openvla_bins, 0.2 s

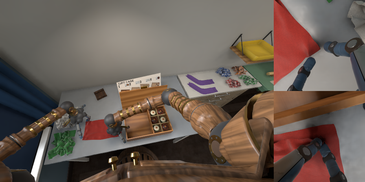R -176 350 947, 0 56 83, -76 53 -36, 0, tips 0 -6 182, 116 0 177, 0 12 182, -116 0 177. L -479 268 972, 0 56 83, -98 14 -10, 33, tips 0 26 179, 146 0 157, 0 -26 179, -146 0 157. Base. Camera 1010, 0 -56 -83

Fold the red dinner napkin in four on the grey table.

126 123 125 128 128 128 0 128 128 128 128 128 128 128 128 128 128 128 128 128 128 128 128 128 128 43 128 128 128 128 128 128 128 128 128 128 128 128 128 128 128
